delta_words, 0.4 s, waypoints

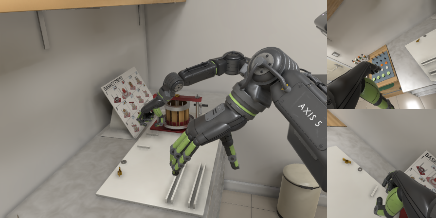R -73 502 998, 0 100 -6, -99 1 15, 19, tips 17 23 107, 17 71 108, 6 43 74, -10 40 66, -21 39 59. L 75 309 441, 0 100 1, 100 0 -9, 96, tips 15 12 123, 21 -106 124, 4 -106 125, -13 -107 122, -28 -104 102. Base. Camera 626, -1 39 92, 100 4 0

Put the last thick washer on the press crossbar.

R left 109 down 77 near 92 tipaway 3 ccw 20t500500500i500500500m500500500r500500500l500500500 L near 1 B500500500
